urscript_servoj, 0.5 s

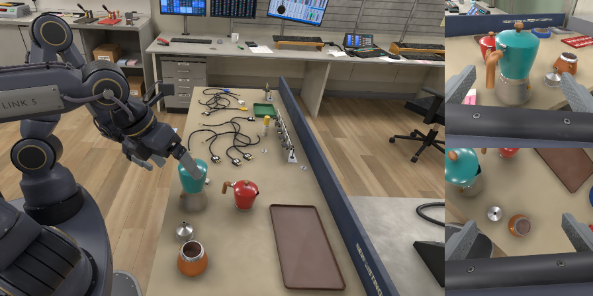R joints 52 -38 54 112 7 62 153, 350 -178 270, 47 -8 -88, 34 -90 26, 110. L joints -10 21 -21 139 102 65 15, 387 50 134, 47 -87 -15, -88 -47 1, 110. Torso joints 423. Base. Camera 198 -618 638, 43 71 -56, 87 -49 5
servoj([0.9080, -0.6624, 0.9383, 1.9546, 0.1215, 1.0883, 2.6675]) # right
rq_move(0) # right
servoj([-0.1677, 0.3625, -0.3623, 2.4347, 1.7797, 1.1329, 0.2533]) # left
rq_move(0) # left
set_torso([0.423])
set_base([0.000, 0.000, 0.0000])

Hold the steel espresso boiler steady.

servoj([1.6125, -0.5928, 1.7345, 1.5689, 0.1917, 1.3429, 2.5255]) # right
servoj([-0.0997, 0.6070, -0.3381, 2.4344, 1.9069, 1.2785, 0.0125]) # left
set_base([0.000, 0.000, 0.0002])
